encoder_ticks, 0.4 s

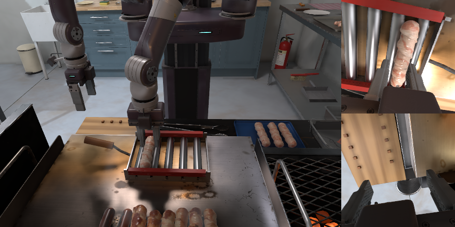R joints 28 46 5 126 -1 3 -116, 336 -335 222, 0 0 -100, 100 0 0, 94. L joints -34 71 10 58 0 41 35, 487 -100 169, -1 1 -100, 1 -100 -1, 31. Torso joints 855. Base. Camera 1025 13 625, -83 -7 -55, -7 100 -3
2364,2576,2103,3479,2032,2082,726,94,1661,2852,2167,2712,2047,2513,2442,31,855,0,0,2048

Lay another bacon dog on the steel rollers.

2364,2577,2103,3478,2034,2083,724,94,1724,2653,2289,2956,2045,2345,2379,31,855,0,0,2048
